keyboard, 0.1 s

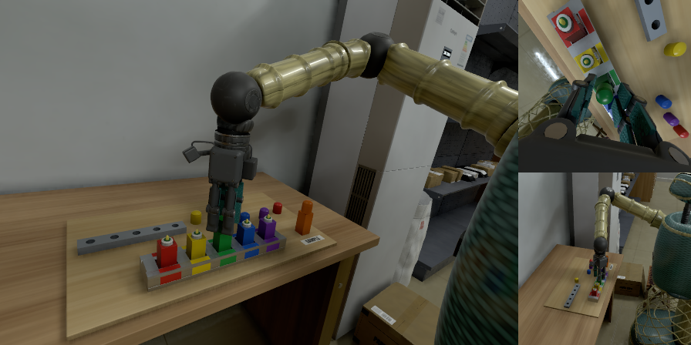R -37 251 464, 0 100 0, 18 0 98, 38. Camera 355, 4 30 95, 99 -13 0

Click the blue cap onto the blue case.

> r9 s1
